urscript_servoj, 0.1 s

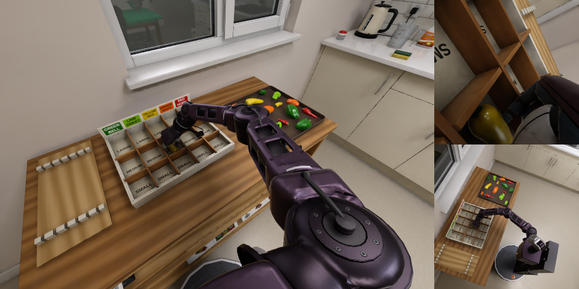R joints 72 33 -91 52 125 -50 -100, 615 -148 33, 32 2 -95, -6 100 0, 15, tips 13 20 104, 13 57 105, 5 38 53, -9 35 47, -18 35 43. Torso joints 684. Base. Head -34 49. Camera 116 -46 582, 54 -37 -75, -56 -83 0
servoj([1.2567, 0.5700, -1.5936, 0.9046, 2.1808, -0.8807, -1.7421])
rq_move(207)
set_thumb([0.013, 0.020, 0.104])
set_index([0.013, 0.057, 0.105])
set_middle([0.005, 0.038, 0.053])
set_ring([-0.009, 0.035, 0.047])
set_little([-0.018, 0.035, 0.043])
set_torso([0.684])
set_base([0.000, 0.000, 0.0000])
set_head([-0.6003, 0.8512])

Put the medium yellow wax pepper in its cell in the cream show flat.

servoj([1.2608, 0.5727, -1.5937, 0.9091, 2.1793, -0.8829, -1.7371])
rq_move(192)
set_thumb([0.013, 0.017, 0.104])
set_index([0.013, 0.061, 0.105])
set_ring([-0.009, 0.034, 0.048])
set_base([0.000, 0.000, 0.0002])
